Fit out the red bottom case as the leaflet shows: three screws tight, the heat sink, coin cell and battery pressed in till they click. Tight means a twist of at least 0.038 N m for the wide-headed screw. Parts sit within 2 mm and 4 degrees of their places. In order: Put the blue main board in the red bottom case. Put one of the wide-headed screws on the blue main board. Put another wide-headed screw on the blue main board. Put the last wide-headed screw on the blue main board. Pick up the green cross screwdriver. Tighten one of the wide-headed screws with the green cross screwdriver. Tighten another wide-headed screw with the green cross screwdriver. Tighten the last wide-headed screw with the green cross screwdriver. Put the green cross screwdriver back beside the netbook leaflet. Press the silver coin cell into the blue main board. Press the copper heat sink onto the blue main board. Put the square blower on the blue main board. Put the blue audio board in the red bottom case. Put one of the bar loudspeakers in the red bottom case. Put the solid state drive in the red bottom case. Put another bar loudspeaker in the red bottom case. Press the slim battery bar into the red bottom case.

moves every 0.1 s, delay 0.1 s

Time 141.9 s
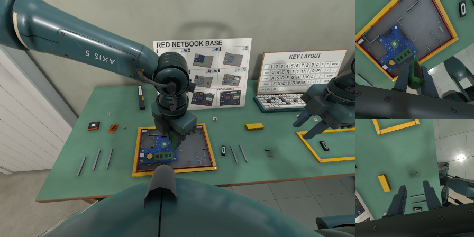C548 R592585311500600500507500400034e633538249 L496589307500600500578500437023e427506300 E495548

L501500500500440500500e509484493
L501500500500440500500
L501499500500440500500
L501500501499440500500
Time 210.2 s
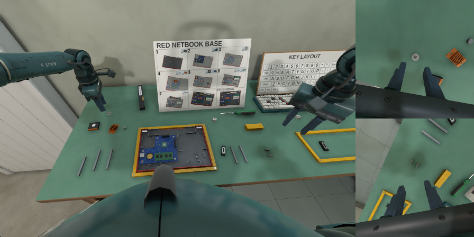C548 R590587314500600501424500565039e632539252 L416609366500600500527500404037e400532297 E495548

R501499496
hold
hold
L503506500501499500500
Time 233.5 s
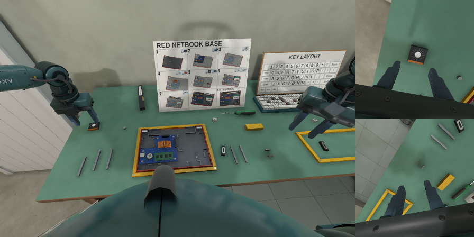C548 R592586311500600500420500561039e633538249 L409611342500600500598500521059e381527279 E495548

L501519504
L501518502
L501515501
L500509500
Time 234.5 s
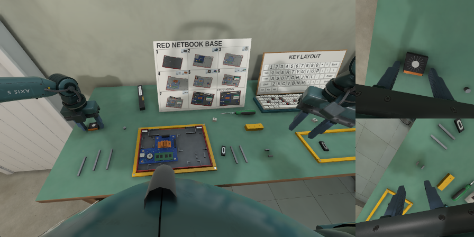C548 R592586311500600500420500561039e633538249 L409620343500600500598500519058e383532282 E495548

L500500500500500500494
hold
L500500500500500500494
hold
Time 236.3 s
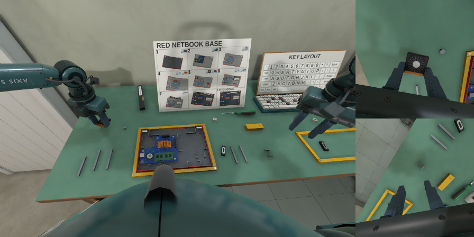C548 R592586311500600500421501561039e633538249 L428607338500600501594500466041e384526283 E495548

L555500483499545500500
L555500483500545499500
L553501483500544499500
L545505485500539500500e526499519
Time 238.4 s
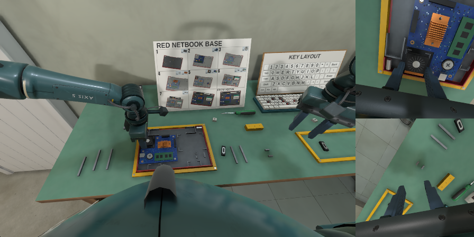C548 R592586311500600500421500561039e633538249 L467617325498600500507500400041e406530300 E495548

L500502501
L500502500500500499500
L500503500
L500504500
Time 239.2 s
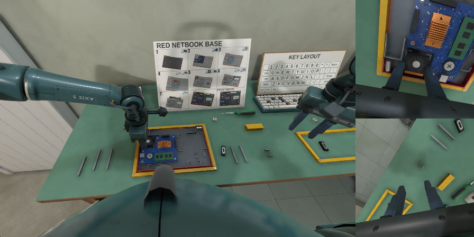C548 R592586311500600500420500561039e633538249 L467619325499600499508499400041e406531300 E495548

hold
hold
hold
L500500500500500500510
L500500500500500500504
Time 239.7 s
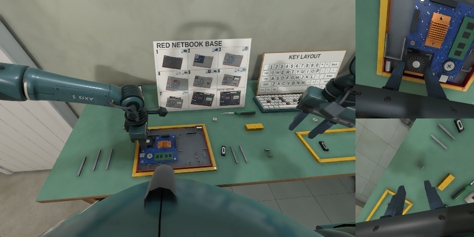C548 R592586311500600500420500561039e633538249 L467619325499600500508500400042e405531300 E495548

hold
hold
hold
hold
L500491500
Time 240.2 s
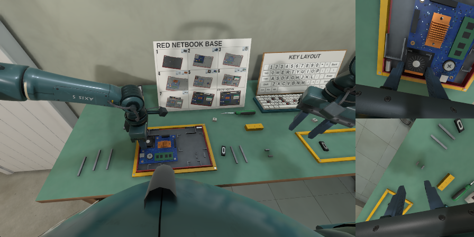C548 R592586311500600500420500561039e633538249 L467619325499600500508500400045e405531300 E495548

L499481500
L497471499
L493465496500501500512
L478468491500506500500
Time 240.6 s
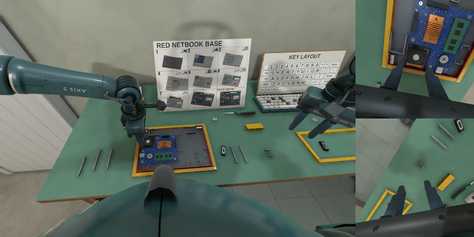C548 R592586311500600500420500561039e633538249 L466609324499600500507500400045e404527298 E495548

L462476485500511500500
L452483481500514500500
L448486479499515500500e458495457
L447487478499515501500
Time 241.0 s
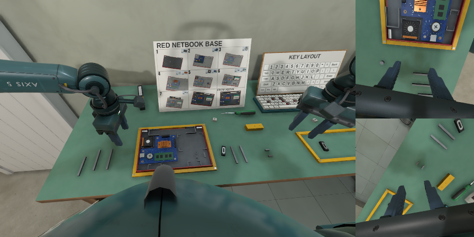C548 R592586311500600500420500561039e633538249 L449599318500600501490501400057e389522286 E495548

L447487478500515501500
L446487478500515500500
L446487478499515500500
L446488478499514501500
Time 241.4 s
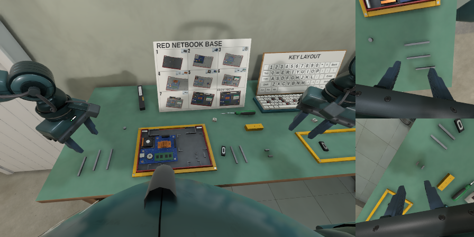C548 R592586311500600500421500561039e633538249 L427594308501600501469501405057e372524264 E495548

L447487479499514501500
L450488479499514501500
L455489481499512501500
L466492486499509501500
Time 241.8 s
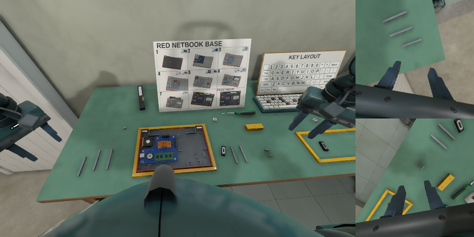C548 R592586311500600500421500561039e633538249 L405588299501600500449501414057e364533239 E495548

L478495491500506501500
L488498496500503501500
hold
hold
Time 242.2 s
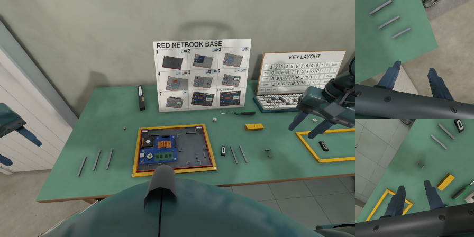C548 R592586311500600500421500561039e633538249 L397586296500600501443501418057e364539230 E495548

hold
B500499500
B500497502
B500493504
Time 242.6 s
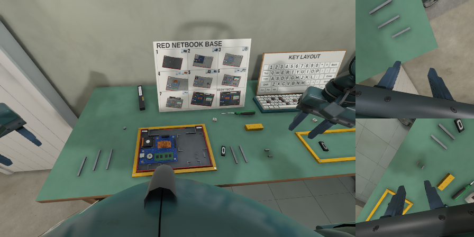C548 R592586311500600500420501561039e633538249 L397587296500600500443500418057e364538230 E495548

B499490506
B499486507
B499483509
B499479511
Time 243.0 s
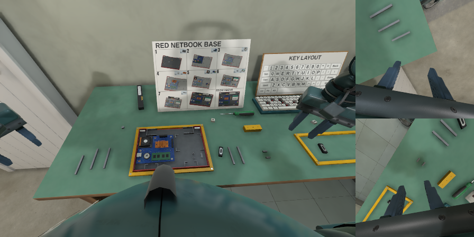C548 R592586311501600500420501561039e632538249 L397587296500600500443500418057e363538230 E495548

B499476513
B499474514
B498472516
B498469517
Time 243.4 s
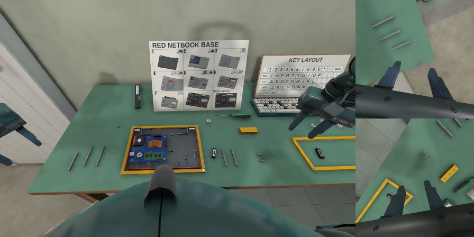C548 R592586311500600500420501561039e631538248 L397586296500600500443500418057e362538231 E495548

B498467518
B499465519
B499464520
B498462521
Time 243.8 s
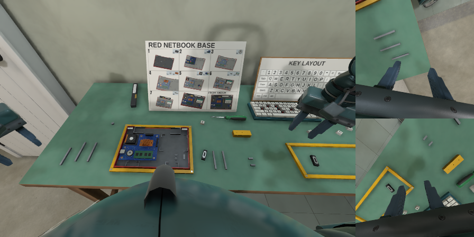C548 R592586311500600500420501561039e631538248 L397587296500600500443500418057e362538231 E495548

B498461521
B498461521
B498461521
B498461521
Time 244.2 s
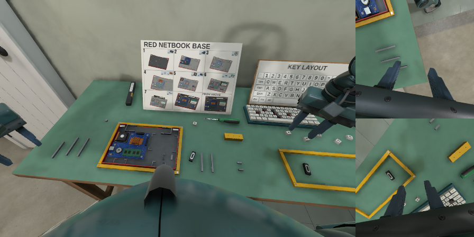C548 R592586311500600500420501561039e631538248 L397586296500600500443500418057e362538231 E495548

B499462521
B499463521
B498464520
B498465519
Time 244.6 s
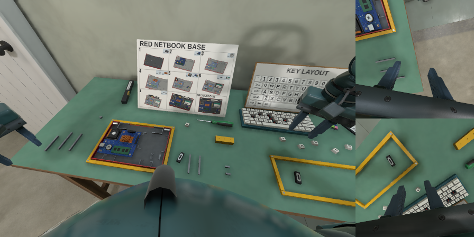C549 R592586311500600500420501561039e631538248 L397587296500600500443500418057e362538231 E495548

B498466518
B499468517
B499471516
B499474515
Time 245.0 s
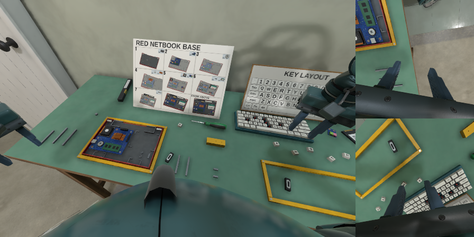C548 R592586311500600500420500561039e631538248 L397586296500600500443500418057e362538230 E495548

B498477513
B499479511
B499482509
B499486508
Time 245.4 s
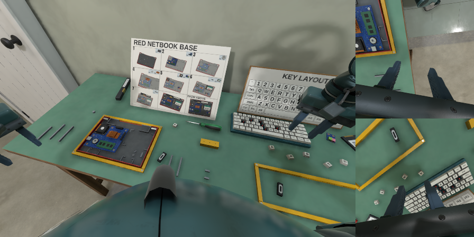C548 R592586311500600500420500561039e632538248 L397586296500600500443500418057e363538230 E495548

B499490506
B500493504
hold
hold
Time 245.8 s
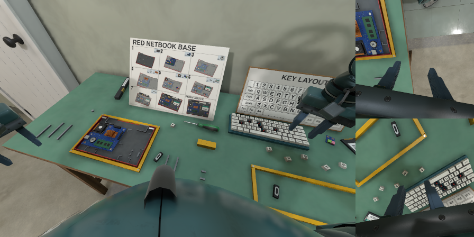C548 R592586311500600500420500561039e632538249 L397586296500600500443500418057e363538230 E495548

hold
hold
hold
R510503502
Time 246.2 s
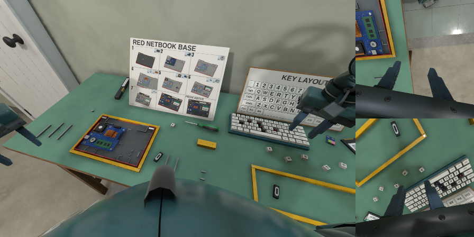C548 R592586311500600500421500561039e633538249 L397586296500600500443500418057e364538230 E495548

R521505505
R535509508
R546512511
R554515513
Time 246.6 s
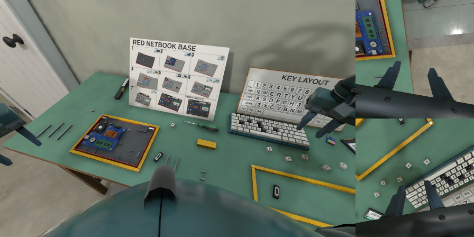C548 R603589313500600499421501561039e633537246 L397587296500600500443500418057e364538230 E495548

R557515514
R558515514501500500500
R558515514
R558516514
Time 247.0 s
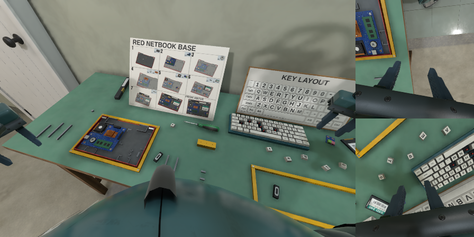C548 R628596319500600500421500561039e633536244 L397586296500600500443500418057e364538230 E495548

R556517514
R546519511
R533521509
R518521505
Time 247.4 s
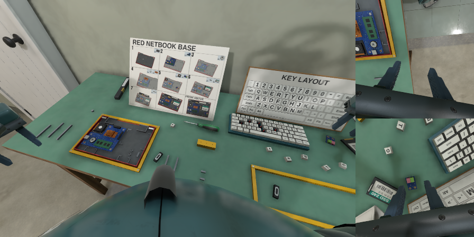C549 R650603323500600499420500561039e632539250 L397586296500600500443500418057e364538230 E495548

R507519503
R501512501
R500504501
hold
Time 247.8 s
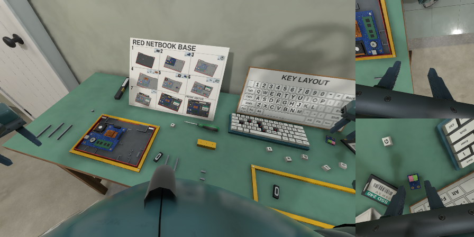C548 R653610324500600500420500560039e632541253 L397586296500600500443500418057e364538230 E495548

hold
R500507499500501501500
R501514498500502501500
R501518497500502500500
R500519499
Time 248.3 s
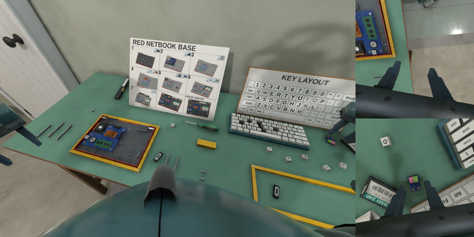C548 R653613324500600500421500562039e632542254 L397587296500600500443500418057e364538230 E495548

R500517499
R500514500
R500508500
hold
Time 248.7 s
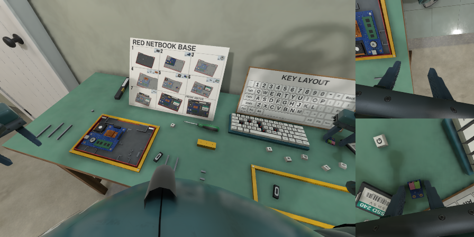C548 R653620323500600500422500562039e632543255 L397586296500600500443500418057e364538230 E495548

R500500500
hold
R500500500500501500494
hold
hold
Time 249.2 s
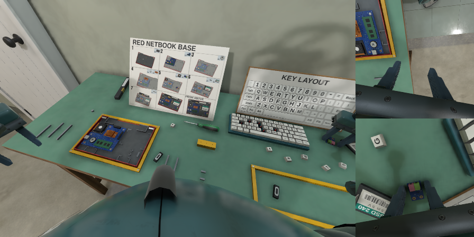C548 R653621323500600500422500563034e632543255 L397586296500600500443500418057e364538230 E495548

R500500500500500500494
hold
R500500500500500500494
hold
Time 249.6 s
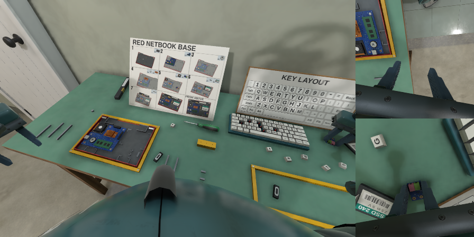C548 R653621323500600500422500563023e632543255 L397586296500600500443500418057e364538230 E495548

R500500500500499500494
hold
hold
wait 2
R500490500500501500504
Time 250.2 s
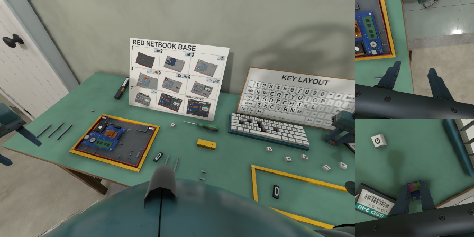C548 R653621323500600500422500562021e632543255 L397586296500600500443500418057e364538230 E495548

R498479500500500500500
R490471499500497500500
R477470498500493500500
R460480497500488500500
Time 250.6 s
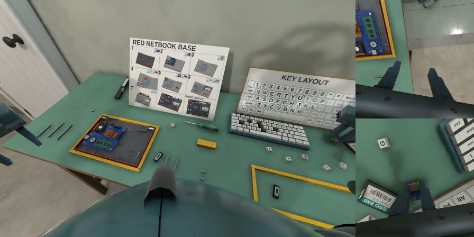C548 R651613323500600500421500561021e632541253 L397586296500600500443500418057e364538230 E495548

R445493496500483500500
R438500495499482500500
R438501495499482501500
R438501496500481501500
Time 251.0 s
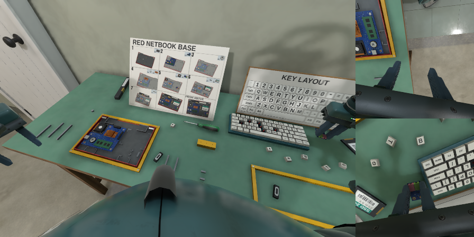C548 R630608322501600500409501542021e633538248 L397586296500600500443500418057e364538230 E495548

R437500496500481501500
R437500496500482500500
R438500496500482500500
R438500495499481500500e494510527
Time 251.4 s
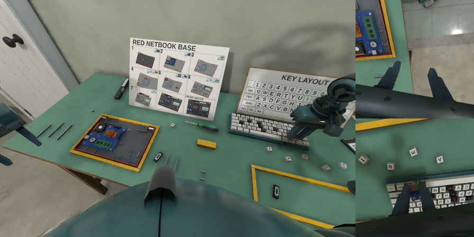C548 R603608321500600500401500516021e632541253 L397586296500600500443500418057e364538230 E495548

R438501495499481501500e491509532
R438500497500482501500
R438500496500482500500
R438500496500482500500
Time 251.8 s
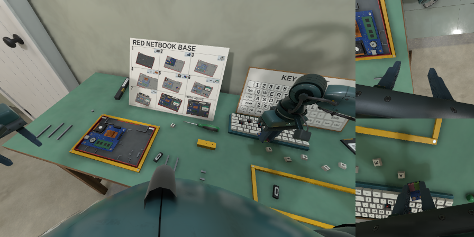C548 R576608319500600500401500488021e628546266 L397587296500600500443500418057e364538230 E495548

R438500496500481500500
R438500496500481500500
R438500495500482500500e461510546
R438500495500482501500
